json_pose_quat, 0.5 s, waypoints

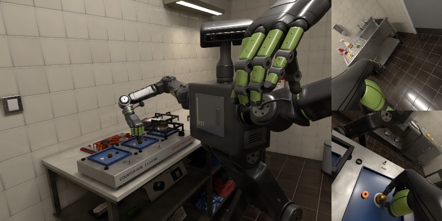R 223 -446 958, 0 2 -100, -17 99 2, 4, tips 14 33 125, 16 60 125, 7 45 72, -10 41 63, -22 40 57. L 325 427 1302, 0 0 -100, -100 0 0, 96, tips 15 12 123, 21 -106 124, 4 -106 125, -13 -107 122, -28 -104 102. Base. Camera 598 635 1350, -44 -87 -21, -88 46 -6
{"right": {"position": [0.223, -0.446, 0.958], "rotation": [0.001, -0.085, 0.996, 0.009], "gripper": 0.004, "thumb": [0.014, 0.033, 0.125], "index": [0.016, 0.060, 0.125], "middle": [0.007, 0.045, 0.072], "ring": [-0.010, 0.041, 0.063], "little": [-0.022, 0.040, 0.057]}, "left": {"position": [0.325, 0.427, 1.302], "rotation": [0.000, 0.707, -0.707, 0.000], "gripper": 0.096, "thumb": [0.015, 0.012, 0.123], "index": [0.021, -0.106, 0.124], "middle": [0.004, -0.106, 0.125], "ring": [-0.013, -0.107, 0.122], "little": [-0.028, -0.104, 0.102]}, "base": [0.000, 0.000, 0.000]}

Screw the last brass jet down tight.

{"right": {"rotation": [0.002, -0.085, 0.996, 0.009], "gripper": 0.010, "thumb": [0.009, 0.030, 0.125], "index": [0.022, 0.063, 0.125], "middle": [0.007, 0.045, 0.070], "ring": [-0.010, 0.041, 0.062], "little": [-0.021, 0.041, 0.056]}, "left": {"position": [0.324, 0.427, 1.302]}}
